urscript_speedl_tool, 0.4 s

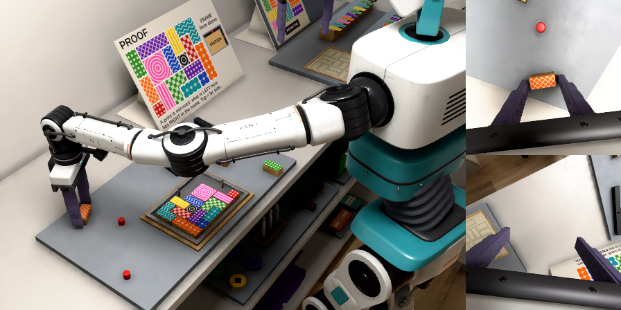R 196 729 1432, -1 100 1, -92 -1 -38, 128. L -368 947 947, 0 100 0, -9 0 -100, 59. Base. Camera 992, 0 63 77, 100 0 0

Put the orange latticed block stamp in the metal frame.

speedl(in_tool([0.000, 0.000, 0.000, 0.00, 0.00, 0.00]), a=5) # right
rq_move(0) # right
speedl(in_tool([0.000, 0.000, 0.005, 0.00, 0.00, 0.00]), a=5) # left
rq_move(181) # left
set_base([0.000, 0.000, 0.000])
